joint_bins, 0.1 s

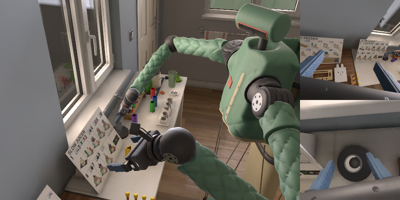R joints 70 58 -99 111 -142 59 76, 757 -319 134, 50 -4 -86, -9 -100 0, 70. L joints 10 74 23 115 -79 72 -6, 661 548 656, 66 -49 -57, -54 -84 10, 110. Torso joints 860. Base. Camera 614 1144 1230, -4 -83 -55, -100 4 1

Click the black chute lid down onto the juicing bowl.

127 127 128 127 127 127 128 162 128 128 128 128 128 128 128 255 128 128 128 128
